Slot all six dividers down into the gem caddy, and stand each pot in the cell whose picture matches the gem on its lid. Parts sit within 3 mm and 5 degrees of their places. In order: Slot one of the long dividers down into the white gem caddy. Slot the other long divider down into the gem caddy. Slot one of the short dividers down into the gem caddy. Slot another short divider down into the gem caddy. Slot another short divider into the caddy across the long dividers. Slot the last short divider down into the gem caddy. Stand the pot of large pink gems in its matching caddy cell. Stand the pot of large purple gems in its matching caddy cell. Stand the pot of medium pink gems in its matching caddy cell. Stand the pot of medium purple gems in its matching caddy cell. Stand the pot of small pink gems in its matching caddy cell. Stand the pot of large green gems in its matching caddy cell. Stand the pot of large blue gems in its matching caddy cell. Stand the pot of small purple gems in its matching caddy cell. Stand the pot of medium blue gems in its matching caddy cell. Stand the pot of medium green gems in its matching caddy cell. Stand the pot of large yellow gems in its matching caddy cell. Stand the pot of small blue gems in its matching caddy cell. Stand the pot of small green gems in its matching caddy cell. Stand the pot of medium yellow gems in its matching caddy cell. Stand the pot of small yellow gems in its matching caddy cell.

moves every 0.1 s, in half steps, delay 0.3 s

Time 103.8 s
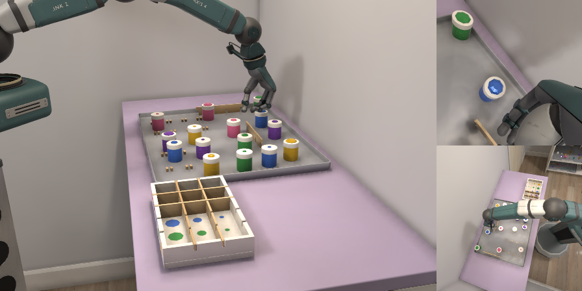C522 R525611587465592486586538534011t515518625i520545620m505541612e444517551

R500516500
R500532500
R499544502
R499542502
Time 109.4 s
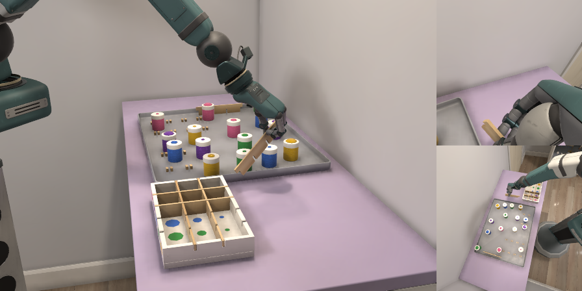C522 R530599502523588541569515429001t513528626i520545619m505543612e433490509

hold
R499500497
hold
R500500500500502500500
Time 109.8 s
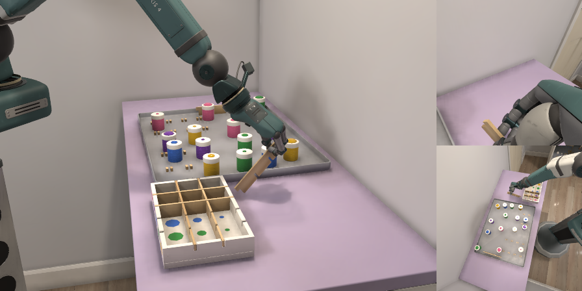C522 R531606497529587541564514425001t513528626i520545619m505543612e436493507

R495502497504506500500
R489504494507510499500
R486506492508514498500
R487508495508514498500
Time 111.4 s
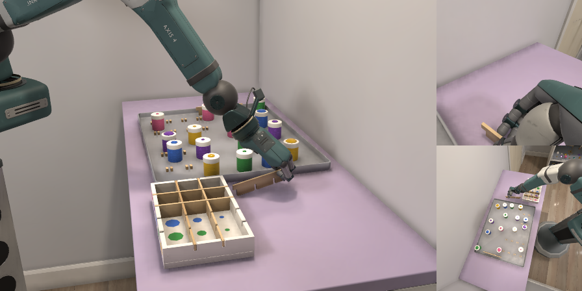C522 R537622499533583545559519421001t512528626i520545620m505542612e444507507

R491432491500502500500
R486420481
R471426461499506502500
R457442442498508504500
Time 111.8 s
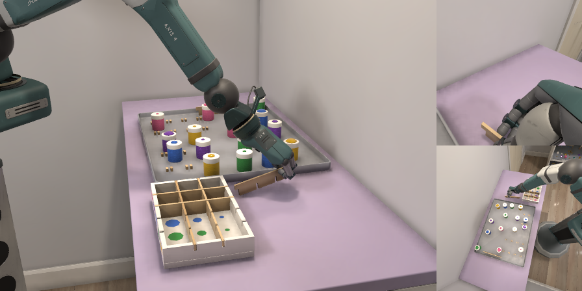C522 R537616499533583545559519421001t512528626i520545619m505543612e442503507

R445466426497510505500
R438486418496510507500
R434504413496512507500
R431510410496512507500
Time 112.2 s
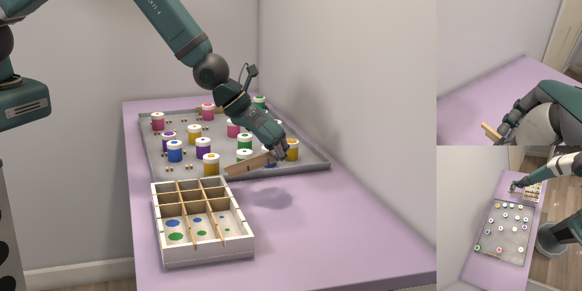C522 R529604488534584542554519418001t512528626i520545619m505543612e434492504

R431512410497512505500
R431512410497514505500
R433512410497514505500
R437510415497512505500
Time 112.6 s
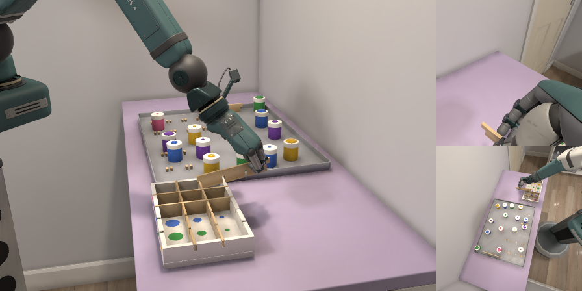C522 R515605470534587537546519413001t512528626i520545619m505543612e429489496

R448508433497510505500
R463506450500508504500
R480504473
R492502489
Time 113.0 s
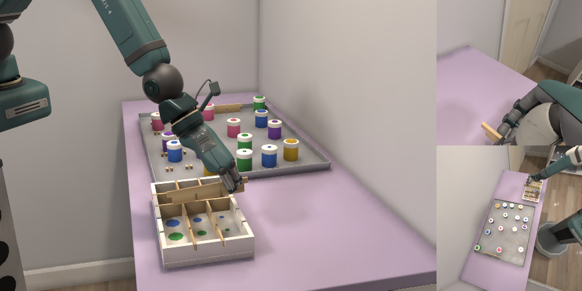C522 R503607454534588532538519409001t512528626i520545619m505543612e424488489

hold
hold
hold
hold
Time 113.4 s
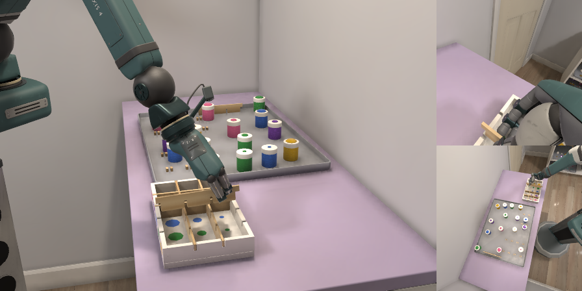C522 R501608451533589532536519409001t512528626i520545619m505543612e423488488

R500506500501500503500
R500512500503500506500
R501518498505500507500
R501518498503500506500
R500512500
hold
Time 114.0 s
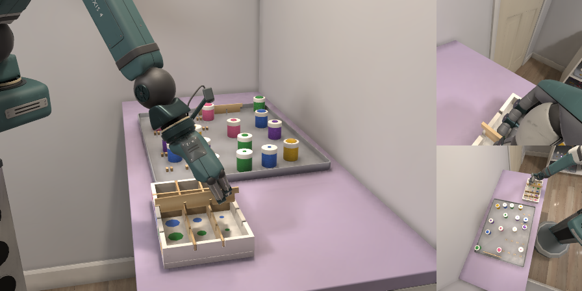C522 R501610451531589533535522409001t512528626i520545619m505543612e425489487

hold
R500506500
R502514501
R502518501
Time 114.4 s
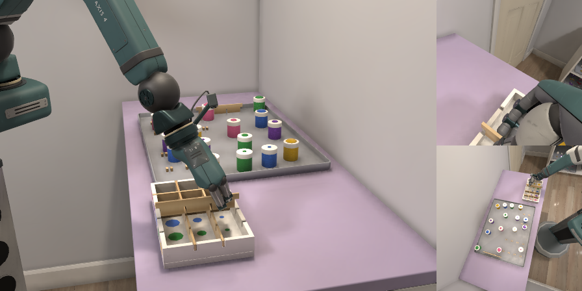C522 R501612451529589534535523409001t512528626i520545619m505543612e425490487

R502516501
R500516500
R500516500
R500516500
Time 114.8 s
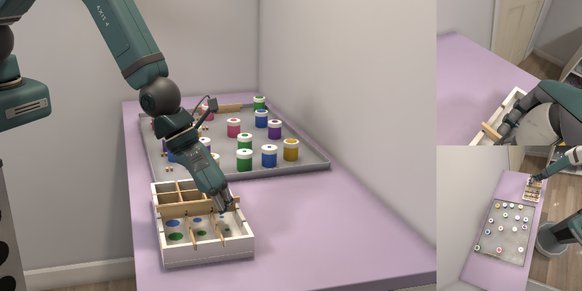C522 R501615451529589534535523409001t512528626i520545619m505543612e427492486

R500514500
R500514500
R500514500
R500510500t501502500i500501500
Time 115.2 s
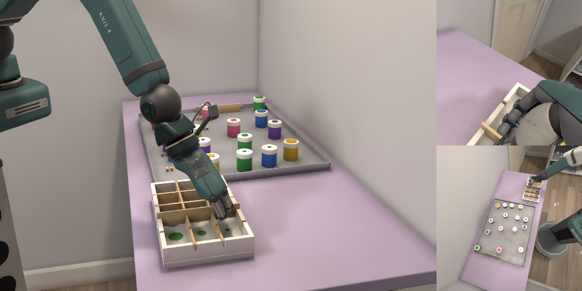C522 R501618451529589534535524409001t512528626i520545619m505542612e428494485

hold
Rt502502500
hold
hold
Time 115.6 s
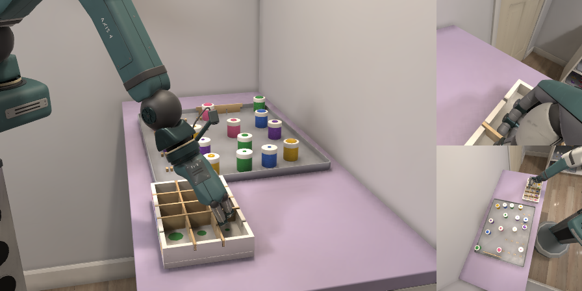C522 R501620451529589534535524409001t513528626i520545619m505543612e429496485

Rt503498500m500499500
Rt505497500m500499500
Rt506498500m500500499
Rt502497500m500501500
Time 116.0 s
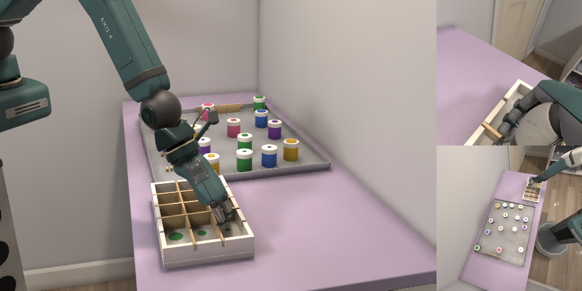C522 R501620451529589534535523409002t514528626i520546619m505543612e429496485

Rt498497500m500501500
hold
Rt497497499
Rm500499500
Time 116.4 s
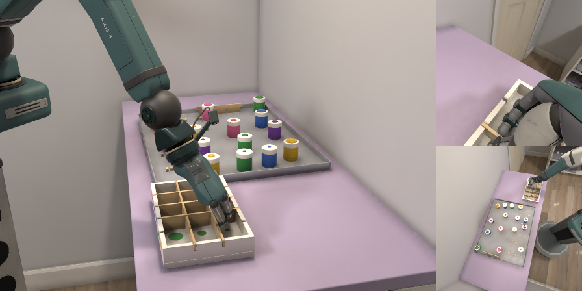C522 R501620451529589534535523409005t518524626i520546619m505543612e429496485

Rt499497499
Rt499495500
hold
hold
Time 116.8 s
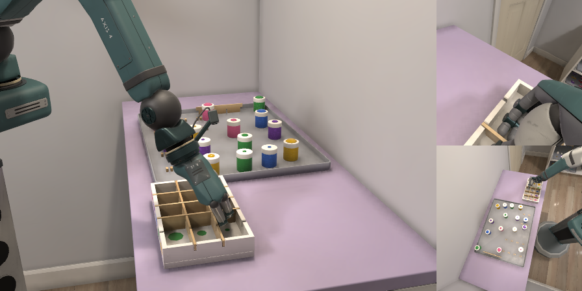C522 R501620451529589534535523409008t516521625i520546619m505543612e429496485

R500494496500502500500
R500484496
R501464510502500501500
R501452532504500502500
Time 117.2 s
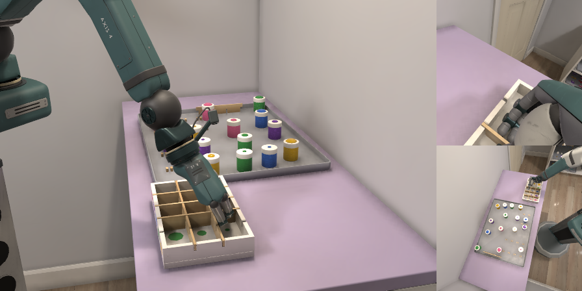C522 R501620450529589534535524409012t515517626i520546619m505542612e429496485

R500464566508498502500
R501486598510496503500
R503498616511496504500
R503498618513496505500
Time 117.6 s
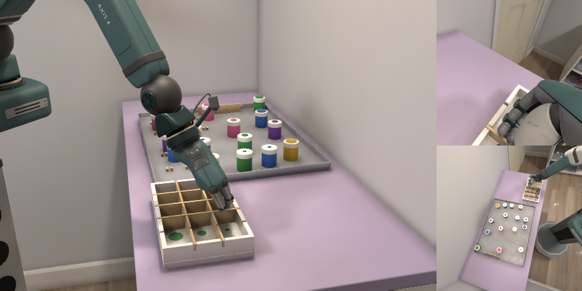C522 R501612457529588537535526410012t515517626i520546620m505542612e426490489

R501498619512494507500
R502496620511494506500
R504498621511494506500
R504498621511494506500
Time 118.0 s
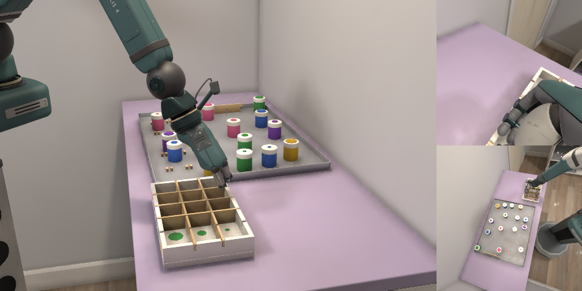C522 R501612480525586545537535414012t515517626i520546620m505542612e427486499

R502498620510492508500
R502498620510492508500
R502498620509492509500
R504496621507492508500
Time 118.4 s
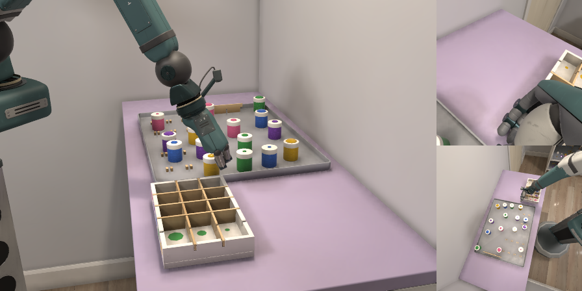C522 R501611504519583552539542418012t515517626i520546620m505542612e428484509

R503496623507490508500
R501496622507492508500
R501498622506492510500
R501498622506492510500
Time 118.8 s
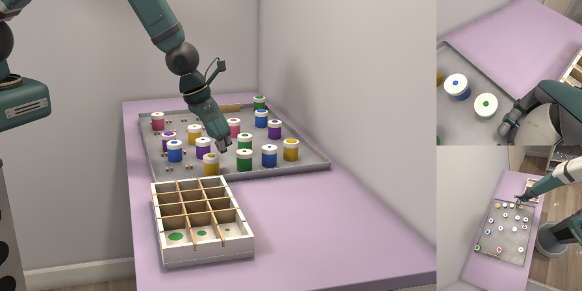C522 R501611528511581557541549423012t515517626i520546620m505542612e429483520

R501498622504492509500
R501498622504494509500
R501496619504494509500
R500496621501494510500
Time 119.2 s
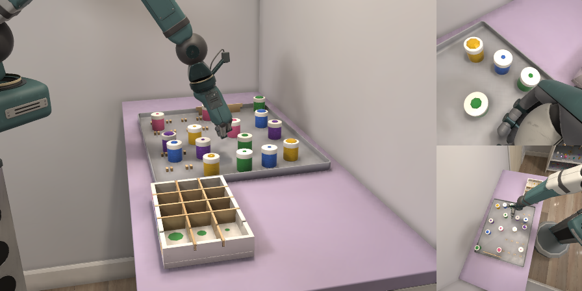C522 R501610552502580560541554427012t515517626i520546620m505542612e429485531

R500498621501494510500
R501498622501496510500
R501498619500496509500
R501496619500498509500
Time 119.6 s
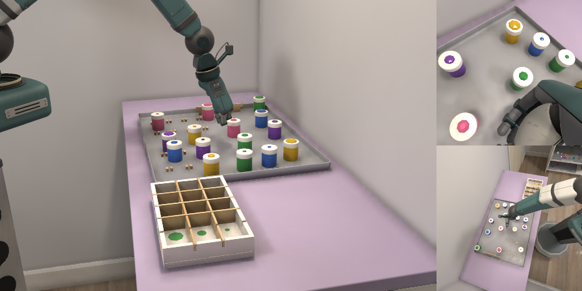C522 R501610576494579561540558429012t515517626i520546620m505542612e430489542

R501496619500498509500
R501496619498498508500
R499498618498498508500
R499498618498500508500
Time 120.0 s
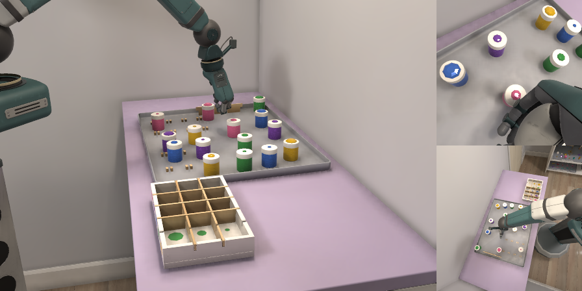C522 R501609600487578561537561430012t515517626i520546620m505542612e431496554

R500498616498502508500
R501500606497502505500
R500512575498502504500
R499524543
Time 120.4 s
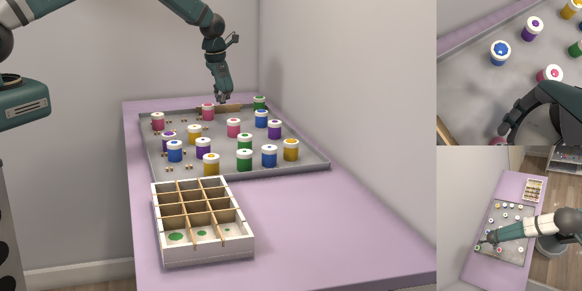C522 R500608624482579559534561429012t515517626i520546620m505542612e432509566

R499520518500500500500
hold
hold
hold
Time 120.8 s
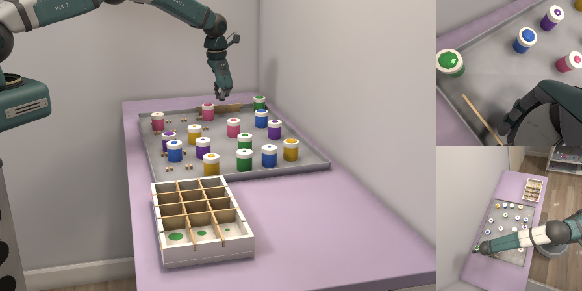C522 R500612635481579558532561428012t515517626i520546620m505542612e433520572

hold
hold
hold
R503500499
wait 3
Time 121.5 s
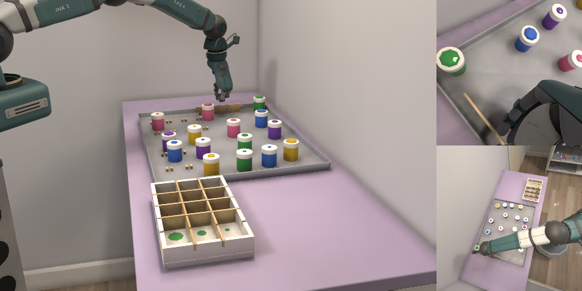C522 R500612635481579559532561428012t515517626i520546620m505542612e433520572

R500520500
R499540502
R499550502
R501542503
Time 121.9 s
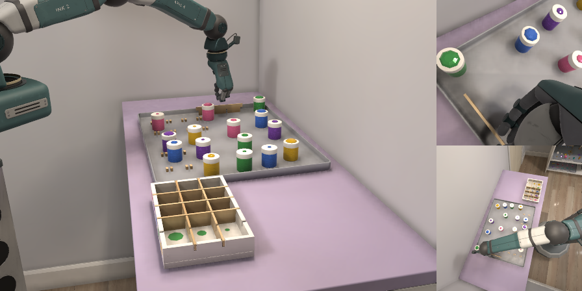C522 R500613635481579559532561428012t515517626i520546619m505542612e433521572

R500534500
R501530498
R500518500
hold
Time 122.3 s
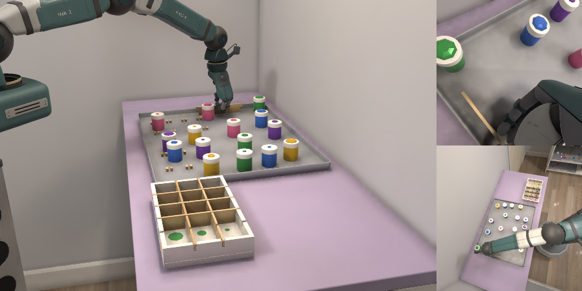C522 R500622635481579558532561428012t515517626i520546620m505542612e434527573

R500500500
hold
Rt499507499
Rt497505500
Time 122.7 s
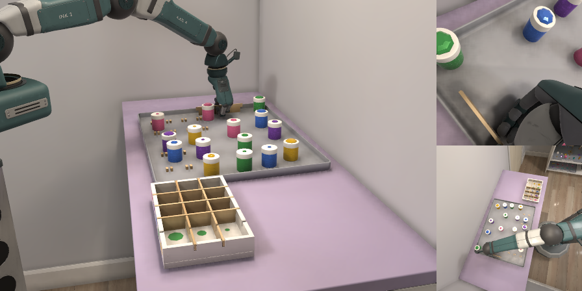C522 R500624635481579559532561428012t515517626i520546619m505542612e434529574

hold
Rt499503500
Rt500504500
Rt501505500
Rt501504500
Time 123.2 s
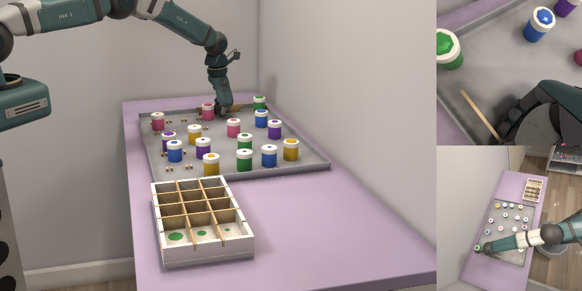C522 R500625635481579559532561428007t512522625i520546620m505542612e434529573

Rt501505500i500499500
Rt501505500
Rt501505500
Rt501507499
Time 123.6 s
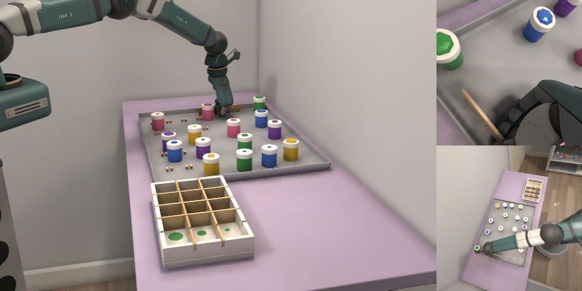C522 R500624635481579559532561428002t513527625i520546620m505542612e434529573

Rt501509498
Rt501509498i500499499
R500496500t500509498
R500478500t500510498
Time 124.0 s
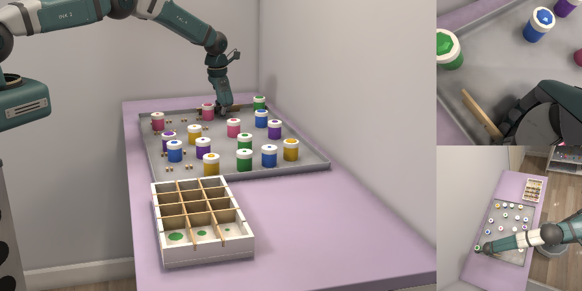C522 R500624635481579559532561428000t514529626i520546620m505543613e434529573

R501456498i500498499
R502434488501500498500
R505426471501498498500
R509436443503496495500
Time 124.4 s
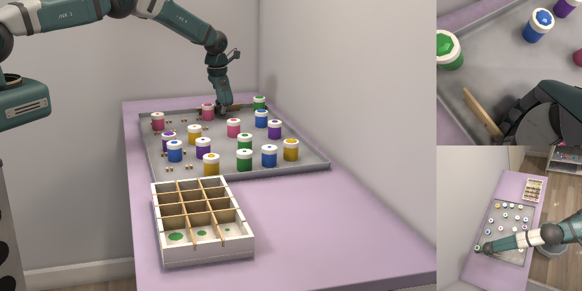C522 R500622635481579559532561428000t514531625i520546620m505544613e434526573

R513454418504494493500
R517474400503494490500
R519488392503494490500
R517496391501494489500
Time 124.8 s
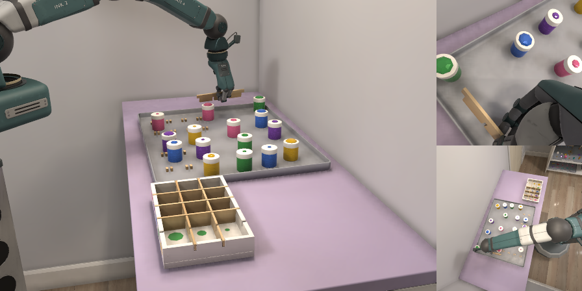C522 R502609627482578560535562429000t514531626i520546620m505544613e433510566

R517496391502494488500
R516496388501494487500
R519496387500496488500
R519496387500496488500
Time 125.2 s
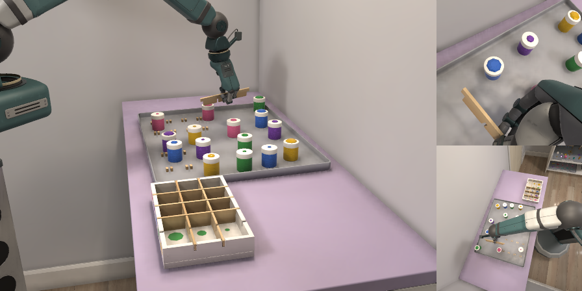C522 R506606605486578561543560432000t514531626i520546620m505544613e432498555

R519494387498498487500
R516494388498498487500
R517496386496498486500
R519496387496496486500
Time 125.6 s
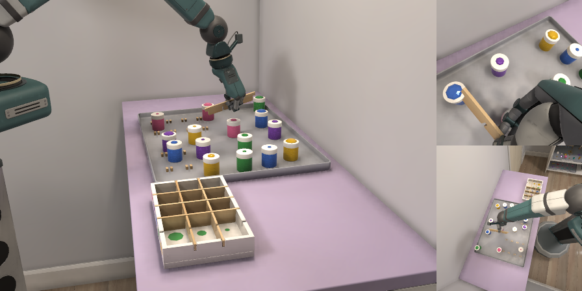C522 R509605583491579560550556434000t514531626i520546620m505544613e432491543

R517496386493498487500
R516494388493498487500
R516494388492498489500
R518494389491498488500
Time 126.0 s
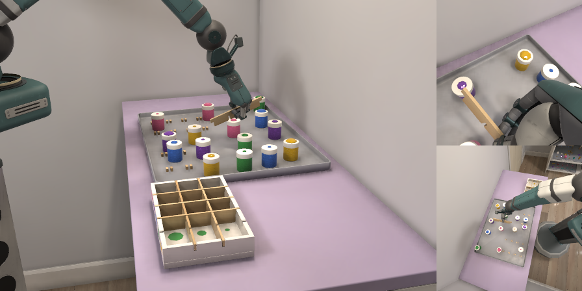C522 R513604560498581558557549434000t514531626i520546620m505544613e432488533

R517496386491498488500
R517496386489500487500
R516494388489500487500
R516494388488498489500
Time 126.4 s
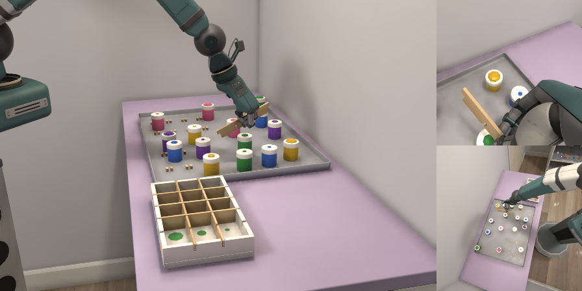C522 R517603538504584554561540432000t514531626i520546620m505544613e432486523

R514494387487498491500
R516498388485498490500
R516506392485498490500
R513528411488498493500
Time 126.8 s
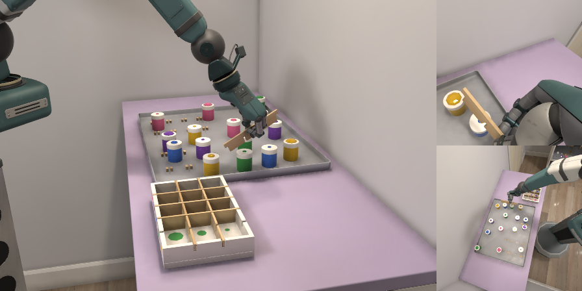C522 R521602515510588547565530430000t514531626i520546620m505544613e432487514

R508550431491500495500
R504556459495500497500
R502548480
R499526493
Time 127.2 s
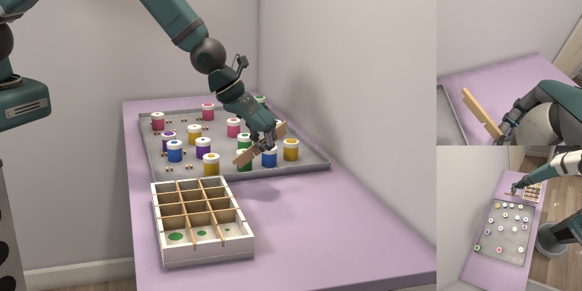C522 R524606496515591539567520429000t514531626i520546620m505544613e434492506

hold
R498500499
hold
hold
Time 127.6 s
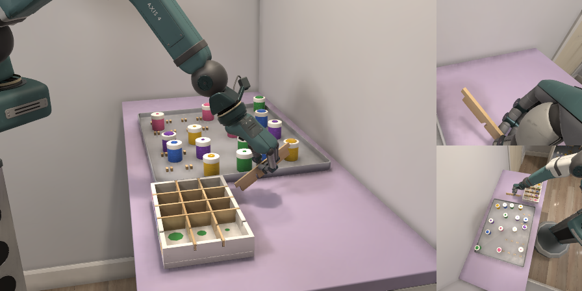C522 R524614492516591538568518429000t514531626i520546620m505544613e437496505

hold
R498516499503504499500
R500532500504506500500
R509540505
R518538510
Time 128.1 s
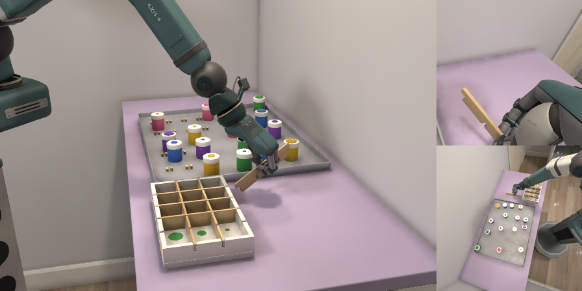C522 R524614492516591538567518428000t514531626i520546620m505544613e438496504

R516532509
R511522506500498500500
R505490503
R501460498
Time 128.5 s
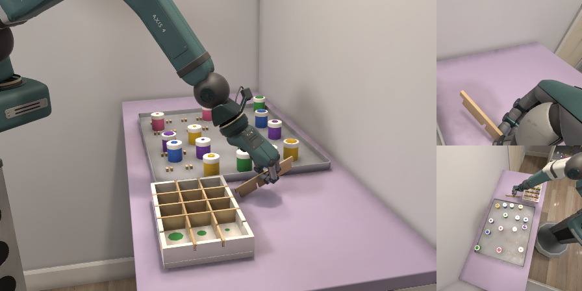C522 R526622493516590539566520427000t514531626i520546620m505544614e442503504

R491432484500502500500
R477424467500506500500
R463438443499508502500
R449462422498510504500
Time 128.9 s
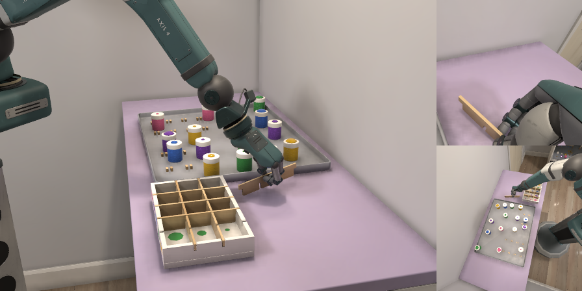C522 R527618493516591539566520428000t514531625i520546620m505545614e439499504

R441484408498514504500
R438496402498516504500
R437502399498516504500
R437504399497514505500
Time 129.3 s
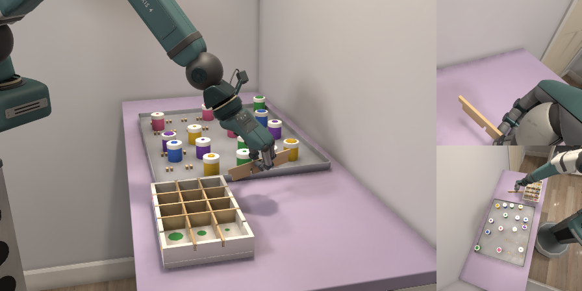C522 R519607480518591537561519423000t514531625i520546620m505545614e431490499

R435502398497514505500
R434502400498516504500
R436502401498516504500
R440502405498514504500
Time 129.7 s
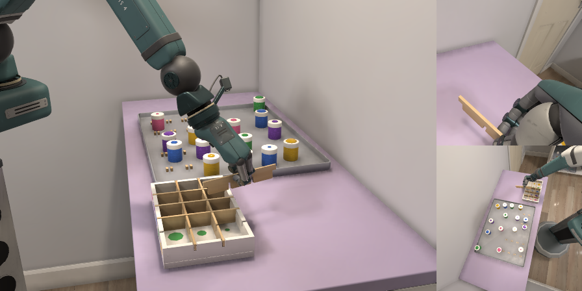C522 R507608461519592534552520417000t514531625i520546620m505545614e426488491

R453502424498512504500
R465502447499508502500
R480500471499504502500
hold
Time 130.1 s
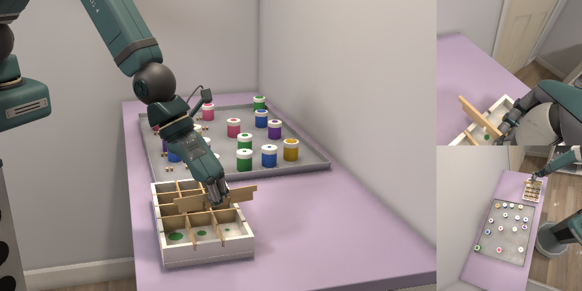C522 R495608441520593530542520411000t514531625i520546620m505545614e421488483

hold
hold
hold
hold
